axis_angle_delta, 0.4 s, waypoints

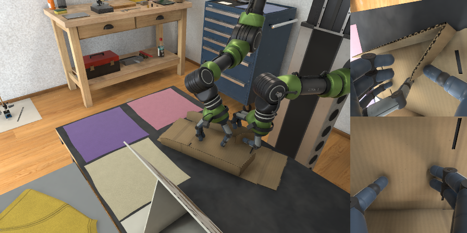R 478 11 19, 1 0 -100, 52 -85 1, 64, tips 0 -41 145, 12 40 147, -12 40 147. L 393 58 45, 1 -58 -81, -1 81 -58, 39, tips 0 29 130, 12 -27 130, -12 -27 130. Base. Camera 962 540 617, -43 -70 -58, -86 51 1

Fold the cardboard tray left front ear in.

right position: -0.3 -0.1 -1.4; rotation: 0.58 0.78 -0.23 0.9; gripper: 6.8; thumb: 0.0 -0.2 0.0; index: 0.0 0.0 0.1; middle: 0.0 0.2 0.2
left position: 0.1 1.1 -0.1; rotation: -0.21 0.31 0.93 0.8; gripper: 4.0; thumb: 0.0 0.0 0.0; index: 0.0 0.0 0.0; middle: 0.0 0.0 0.0
